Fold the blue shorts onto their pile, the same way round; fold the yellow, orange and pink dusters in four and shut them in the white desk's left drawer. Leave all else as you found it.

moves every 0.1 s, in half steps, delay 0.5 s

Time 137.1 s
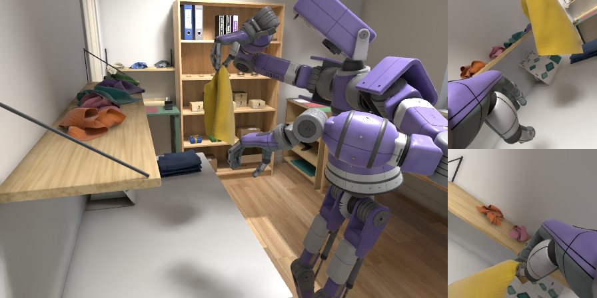C520 R495527517467594491410466475000t514536625i521549625m503545625r487547622e522525595 L515587450471594517581534453041t515481624i521426625m504426625r487425621e615560398

hold
hold
hold
hold
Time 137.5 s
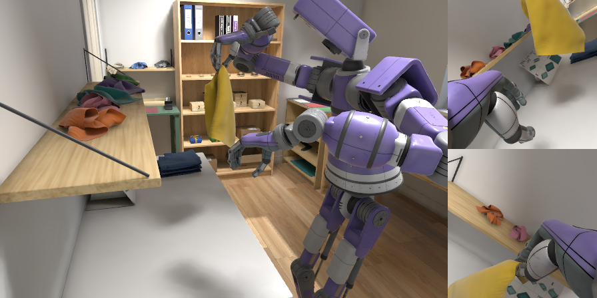C520 R495527517467594491410466475000t514536625i521549625m503545625r487547622e522525595 L515587450471594517581534453041t515481624i521426625m504426625r487425621e615560398

hold
hold
hold
hold
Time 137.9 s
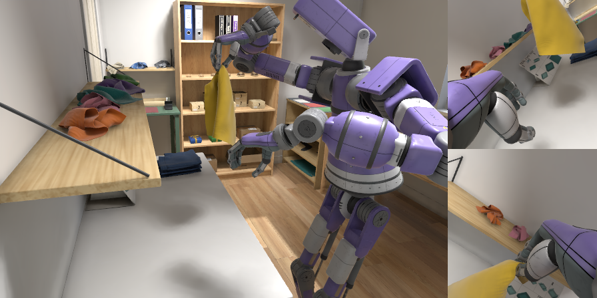C520 R495527517467594491410466475000t514536625i521549625m503545625r487547622e522525595 L515587450471594517581534453041t515481624i521426625m504426625r487425621e615560398

hold
hold
hold
hold
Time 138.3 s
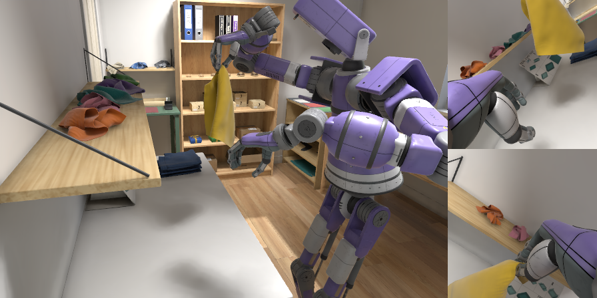C520 R495527517467594491410466475000t514536625i521549625m503545625r487547622e522525595 L515587450471594517581534453041t515481624i521426625m504426625r487425621e615560398

hold
hold
hold
hold
